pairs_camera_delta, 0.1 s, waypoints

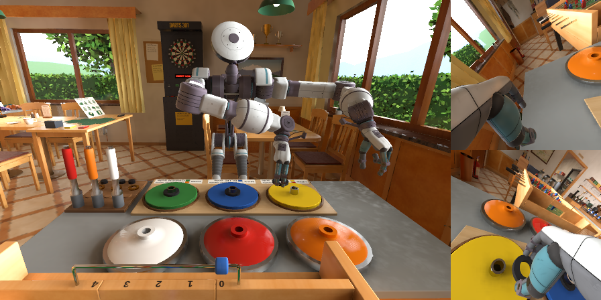R 254 132 968, -1 96 29, -33 27 -90, 60, tips 22 16 153, 30 97 154, 5 97 154. L 616 77 904, -1 95 30, -35 -28 89, 35, tips 21 -20 153, 21 -96 155, 8 -54 93. Base. Camera 505, 1 -96 -29

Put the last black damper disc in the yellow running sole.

R: position x=+40 y=+5 z=-3 rotation rx=+0.1 ry=+0.6 rz=+0.4 grip=-15 thumb thumb_x=+0 thumb_y=+13 thumb_z=-1 index index_x=-1 index_y=-7 index_z=-1 middle middle_x=+1 middle_y=-5 middle_z=+0 | L: position x=+0 y=-1 z=+0 rotation rx=+0.2 ry=+0.5 rz=-0.4 grip=+1 thumb thumb_x=+0 thumb_y=+0 thumb_z=+0 index index_x=+0 index_y=+0 index_z=+0 middle middle_x=+0 middle_y=-1 middle_z=+0 | base forward=+0 left=+1 turn_left=+0.0
